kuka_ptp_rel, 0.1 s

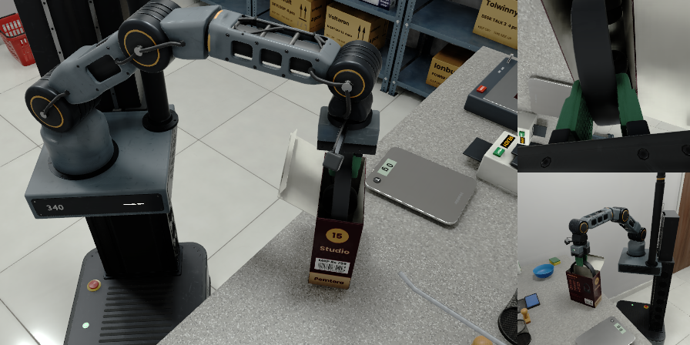R joints -65 46 48 0 84 78, 314 538 1162, 2 3 -100, -24 -97 -4, 26. Torso joints 583. Camera 937 351 1759, -72 4 -70, 6 100 0

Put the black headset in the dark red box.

PTP_REL {A1 -0.08, A2 1.32, A3 0.79, A4 0.05, A5 -1.64, A6 0.07}
GRIP(18.3)
